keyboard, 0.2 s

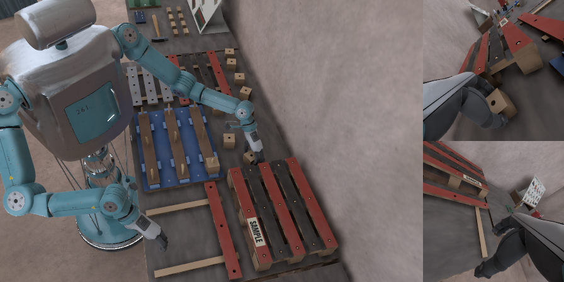R -145 1096 456, 0 100 0, 87 0 -49, 82, tips 15 -2 125, 21 95 126, 4 95 126. L 234 1206 885, 0 100 0, -59 0 81, 48, tips 15 -16 125, 21 -78 126, 4 -78 125. Base. Camera 1245, 4 78 63, 100 -5 0

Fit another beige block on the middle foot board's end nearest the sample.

L> x18 thumb 1 -18 -5 index -1 12 -2 middle 0 6 -1
